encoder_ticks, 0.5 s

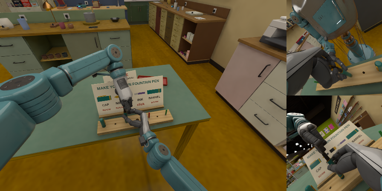R joints 7 6 -38 103 126 20 -40, 491 36 81, 52 85 -10, 86 -51 10, 10, tips 17 36 125, 22 62 127, 5 60 129. L joints 91 2 -86 41 119 -102 -110, 495 35 125, -1 0 -100, 88 47 -1, 1, tips 17 -35 106, 19 -56 108, 7 -45 63. Torso joints 319. Base. Head -6 43. Camera 146 -8 520, 73 -7 -68, -10 -99 0
2124,2115,1611,3225,3479,2280,1588,10,17,36,125,22,62,127,5,60,129,3086,2074,1065,2519,3402,882,802,1,17,-35,106,19,-56,108,7,-45,63,319,0,0,2048,1982,2538

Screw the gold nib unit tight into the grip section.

2124,2115,1612,3225,3479,2280,1588,0,16,50,120,21,56,125,5,52,126,3068,2187,1094,2697,3397,1039,1065,8,17,-30,106,19,-62,108,7,-44,64,319,0,0,2048,1983,2538
